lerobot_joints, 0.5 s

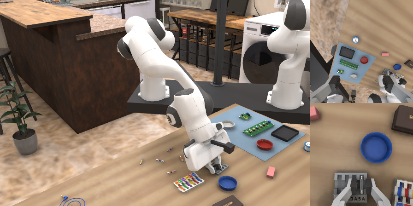R joints -2 62 36 83 -33 19 -197, 754 19 19, 28 42 -86, 83 -56 0, 15. L joints 2 -3 1 121 0 62 77, 593 334 277, 0 0 -100, 96 -27 0, 80. Camera 1578 18 678, -87 -21 -45, -22 98 -4
{"right_j1.pos": -2.4, "right_j2.pos": 62.4, "right_j3.pos": 36.4, "right_j4.pos": 83.1, "right_j5.pos": -32.7, "right_j6.pos": 19.3, "right_j7.pos": -197.3, "right_grip.pos": 19, "left_j1.pos": 1.7, "left_j2.pos": -2.7, "left_j3.pos": 1.0, "left_j4.pos": 120.9, "left_j5.pos": 0.3, "left_j6.pos": 61.6, "left_j7.pos": 76.8, "left_grip.pos": 100}

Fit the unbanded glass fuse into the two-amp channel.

{"right_j1.pos": -2.4, "right_j2.pos": 62.3, "right_j3.pos": 36.4, "right_j4.pos": 83.2, "right_j5.pos": -32.6, "right_j6.pos": 19.3, "right_j7.pos": -197.3, "right_grip.pos": 8, "left_j1.pos": 1.7, "left_j2.pos": -2.7, "left_j3.pos": 1.0, "left_j4.pos": 120.9, "left_j5.pos": 0.3, "left_j6.pos": 61.6, "left_j7.pos": 76.8, "left_grip.pos": 100}
